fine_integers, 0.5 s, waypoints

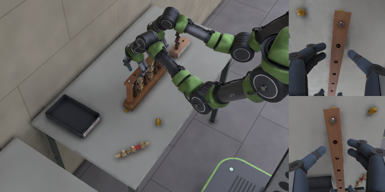R 690 -84 216, -3 0 -100, -100 0 3, 44, tips 0 -32 145, 12 30 146, -12 30 147. L 690 86 214, -3 -2 -100, 100 3 -3, 45, tips 0 31 146, 12 -31 146, -12 -31 147. Base. Camera 9 1022 1481, 35 -52 -78, -83 -56 0
68978,-8374,21595,22105,-22078,-311,4443,0,-3152,14517,1151,2984,14609,-1152,3017,14654,68959,8607,21441,-21805,-22502,615,4492,0,3139,14567,1152,-3064,14637,-1152,-3062,14697,0,0,0

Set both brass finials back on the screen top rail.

59015,-11495,21595,22199,-23155,-38,4387,0,-3107,14475,1151,2996,14603,-1152,3002,14628,64233,10238,24441,-13160,-31398,8075,4453,0,3113,14572,1152,-3075,14631,-1152,-3050,14704,11,-22,1
